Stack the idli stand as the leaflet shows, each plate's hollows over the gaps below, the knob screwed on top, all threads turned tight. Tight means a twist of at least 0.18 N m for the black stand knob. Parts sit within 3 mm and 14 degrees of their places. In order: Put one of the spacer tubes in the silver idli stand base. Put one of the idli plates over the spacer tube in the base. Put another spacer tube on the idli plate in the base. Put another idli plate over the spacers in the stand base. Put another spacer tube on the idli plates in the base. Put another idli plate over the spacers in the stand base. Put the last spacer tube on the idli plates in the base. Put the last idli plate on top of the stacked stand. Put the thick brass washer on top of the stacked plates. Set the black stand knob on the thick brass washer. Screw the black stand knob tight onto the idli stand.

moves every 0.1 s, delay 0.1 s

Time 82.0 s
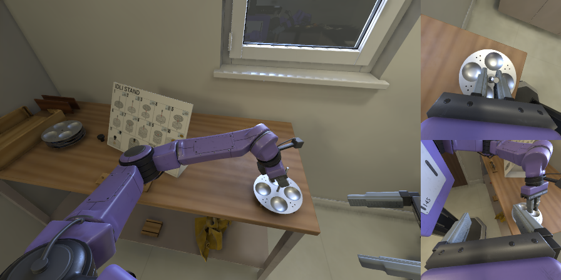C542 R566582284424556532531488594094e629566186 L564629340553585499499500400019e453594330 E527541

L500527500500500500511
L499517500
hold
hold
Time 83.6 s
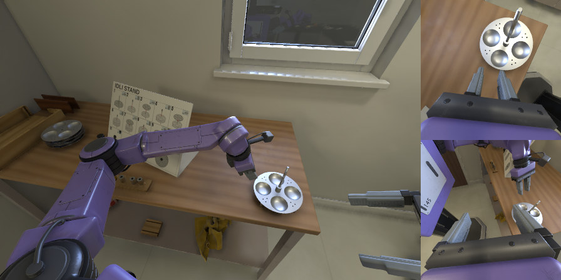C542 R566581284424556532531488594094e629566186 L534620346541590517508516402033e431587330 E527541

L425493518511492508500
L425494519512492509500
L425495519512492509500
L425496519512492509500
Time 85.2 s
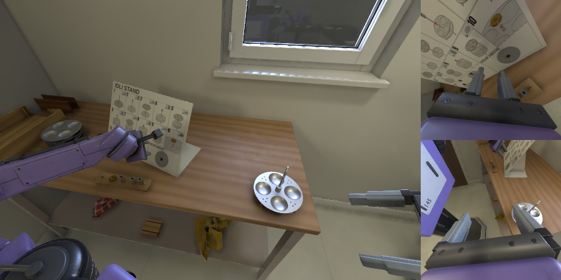C542 R566581284424556532531488594094e629566186 L438616369496573569524567430033e378572277 E527541

L425499517512492508500
L425499517512492508500e498494469
L425500516512492508500e499497473
L425500516512492508500e500499479
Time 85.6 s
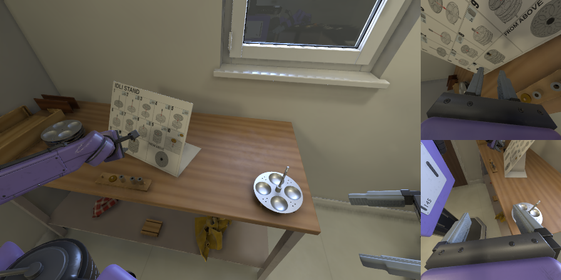C542 R566581284424556532531488594094e629566186 L414615375484562577523578442033e376570264 E527541

L426500516512492507500
L426500516512492507500
L426501516512492508500
L426502516512492508500
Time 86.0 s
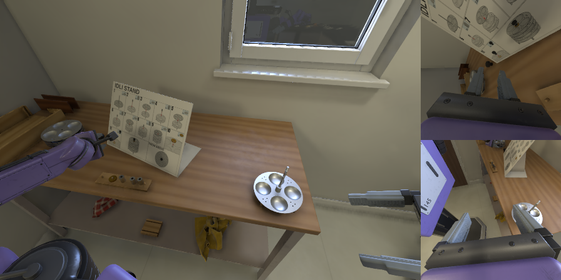C542 R566581284424556532531488594094e629566186 L390615380472550582521587455033e376571258 E527541

L426503516512492508500
L426503516512492508500
L426504515512492508500
L427505515512492508500
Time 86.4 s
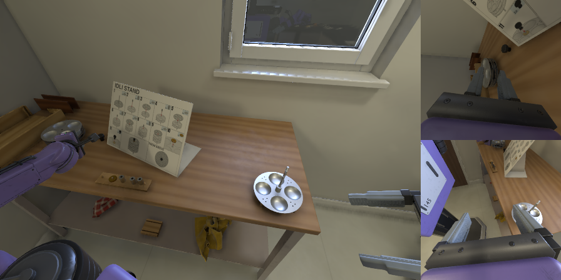C542 R566581284424556532531488594094e629566186 L366616385461536585516593468033e376576257 E527541

L428507515512492507500
L430509515512492507500
L433511515511493507500
L441513513510493507500
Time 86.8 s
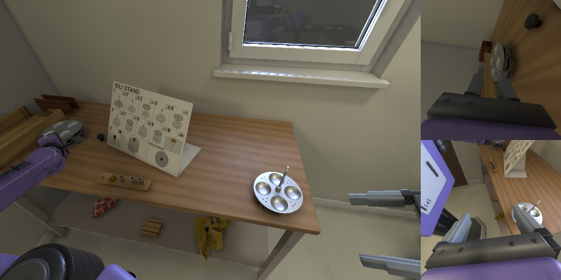C542 R566581284424556532531488594094e629566186 L342619389451521585511598482033e377585261 E527541

L451515511509494506500
L465517509507495504500
L477517507506496503500
L488512505
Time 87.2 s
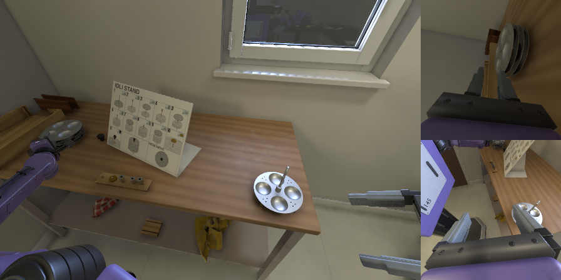C542 R566581284424556532531488594094e629566186 L327624392445510583505599492033e379595268 E527541

hold
hold
L500500500
hold
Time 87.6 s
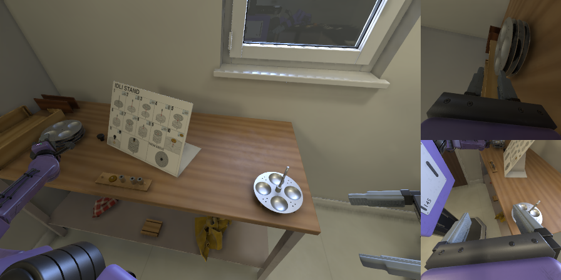C542 R566581284424556532531488594094e629566186 L325626393443507582504600494033e381599271 E527541

hold
L500506502
L499511505
L497512508
L496509510
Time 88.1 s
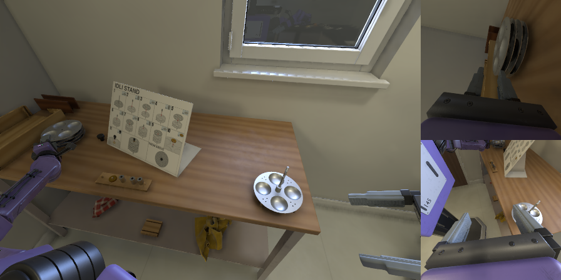C542 R566581284424556532531488594094e629566186 L324628394443507582505600494033e381600272 E527541

L496505508
hold
L499500501
hold
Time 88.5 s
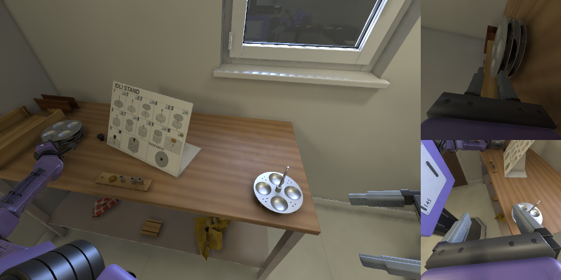C542 R566581284424556532531488594094e629566186 L323630396443507582504600494033e382601276 E527541

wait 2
L499500501
L498500503
L497500505
L496500506
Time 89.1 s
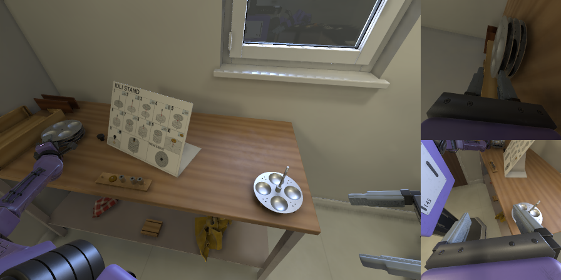C542 R566581284424556532531488594094e629566186 L323630397443507582505600494033e382601277 E527541

L494501509
L493500510500500501483
L494499509
L496499505500500500468
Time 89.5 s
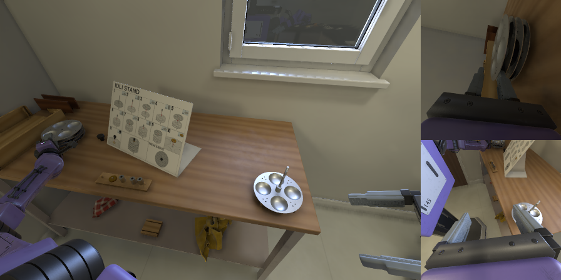C542 R566581284424556532531488594094e629566186 L321630400443507582504600494017e384601280 E527541

L498499503
hold
L499499501
hold
